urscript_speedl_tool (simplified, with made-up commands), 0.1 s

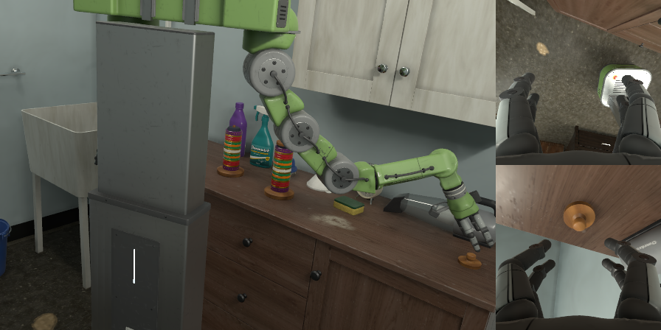R 718 556 1201, 57 82 -7, 12 0 99, 80, tips 18 -49 146, 18 48 147, -18 47 146, -18 -48 146. L -452 587 1656, 0 100 0, 92 0 -39, 126, tips 18 74 147, 18 -74 147, -18 -74 147, -18 74 147. Base. Camera 646, 3 31 95, 100 -9 0

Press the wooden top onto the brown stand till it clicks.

right: speedl(in_tool([0.028, 0.006, 0.050, 0.00, 0.00, 0.00]), a=5)
right: rq_move(92)
right: set_thumb([0.000, 0.000, 0.000])
right: set_index([0.000, 0.000, 0.000])
right: set_middle([0.000, 0.000, 0.000])
right: set_ring([0.000, 0.000, 0.000])
left: speedl(in_tool([0.000, 0.000, 0.000, 0.00, 0.00, 0.00]), a=5)
left: rq_move(0)
left: set_thumb([0.000, 0.000, 0.000])
left: set_index([0.000, 0.000, 0.000])
left: set_middle([0.000, 0.000, 0.000])
left: set_ring([0.000, 0.000, 0.000])
set_base([0.000, 0.000, 0.00])
